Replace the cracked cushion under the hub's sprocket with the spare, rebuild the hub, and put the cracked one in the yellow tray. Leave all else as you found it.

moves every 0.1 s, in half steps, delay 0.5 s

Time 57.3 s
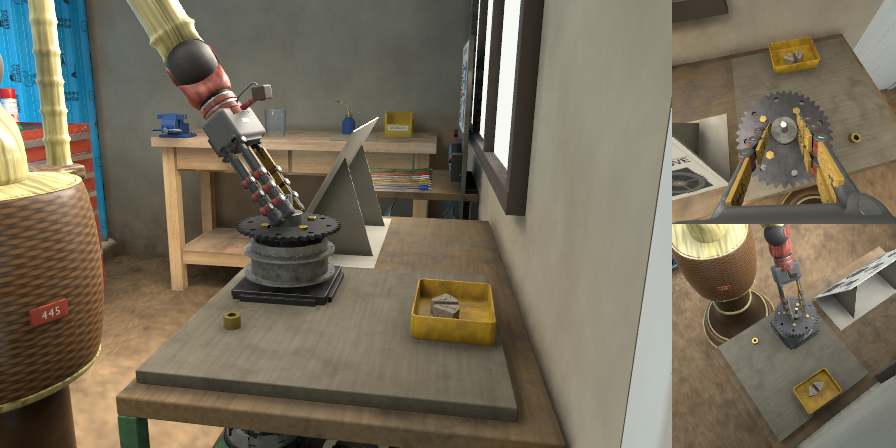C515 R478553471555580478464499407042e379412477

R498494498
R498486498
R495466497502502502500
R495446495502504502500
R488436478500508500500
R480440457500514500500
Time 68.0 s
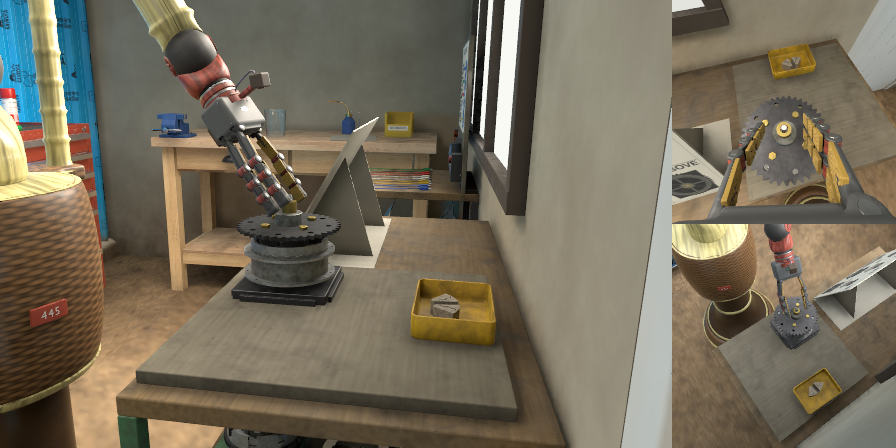C515 R478548471556579476461500408062e380407477

R445432521
R449444520498500502500
R464460513
R479480508
R492492501
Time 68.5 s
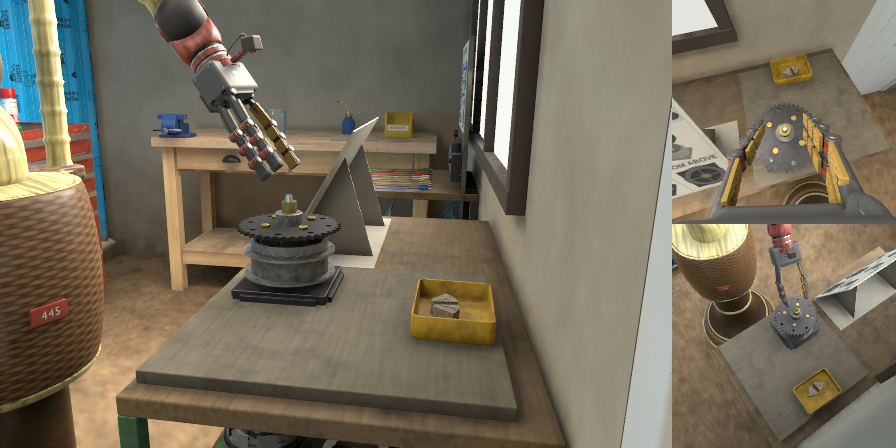C515 R474533473557579476461500408062e371398476

hold
hold
hold
hold
hold
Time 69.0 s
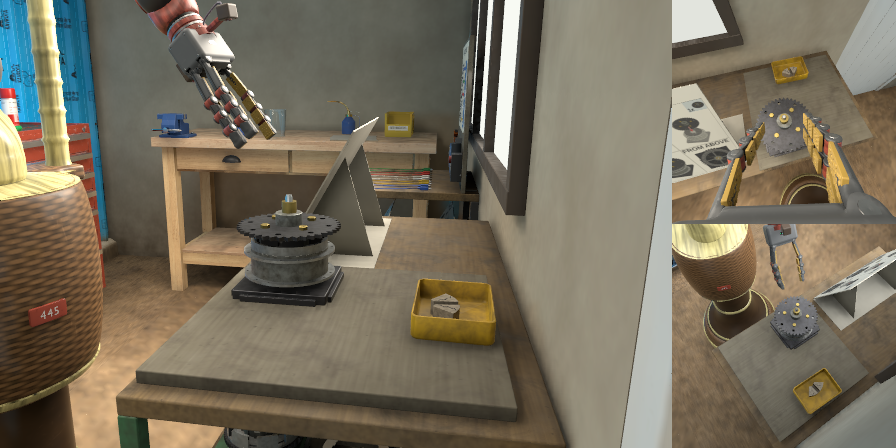C515 R465522476556579476461500408062e358391474

R496494501
hold
hold
hold
hold
hold
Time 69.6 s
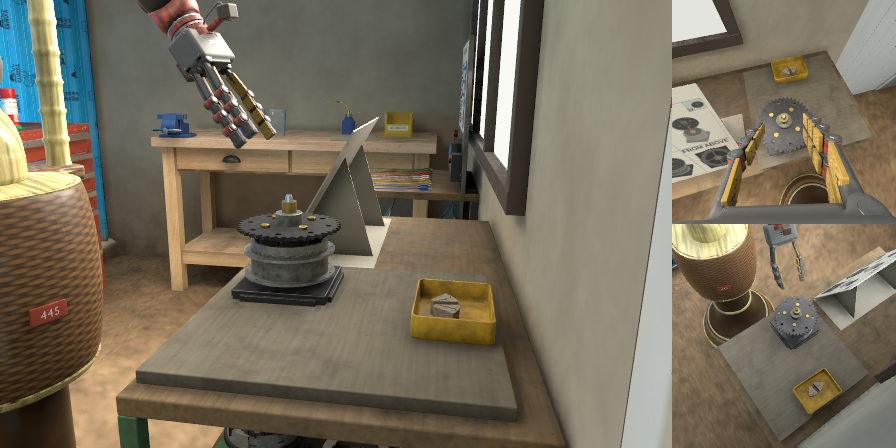C515 R465522476556579476461499408062e358391474

hold
hold
hold
hold
hold
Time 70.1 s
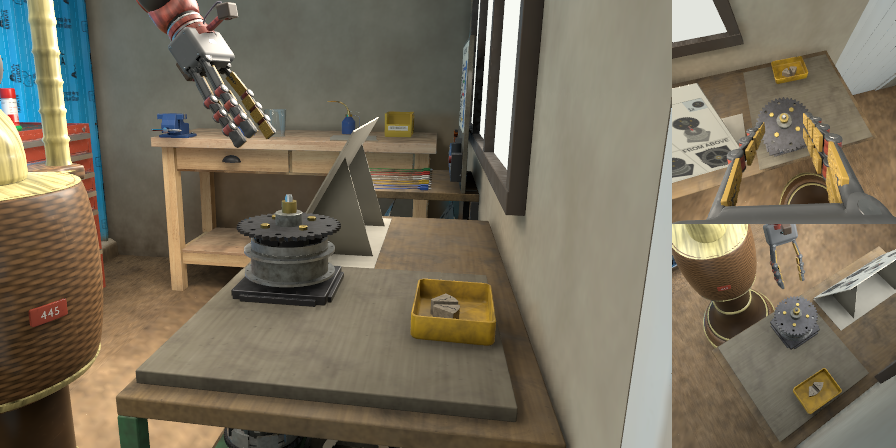C515 R465522476556579476461499408062e357390474

hold
hold
hold
hold
hold
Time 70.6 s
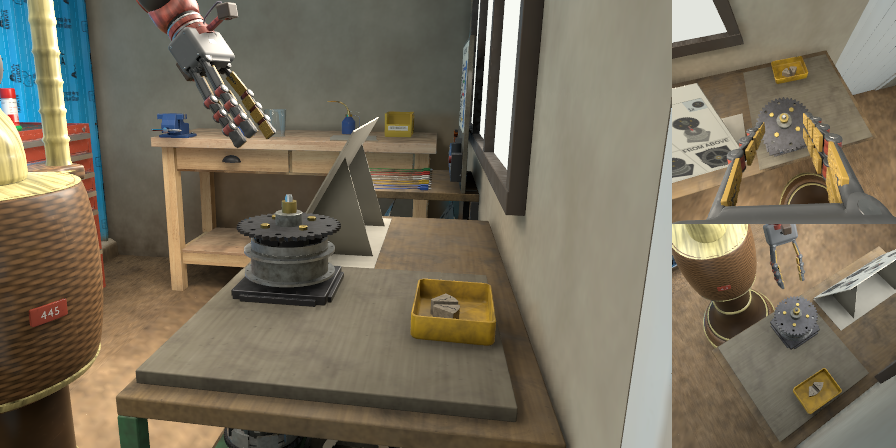C515 R465522476556579476461499408062e357390474

done
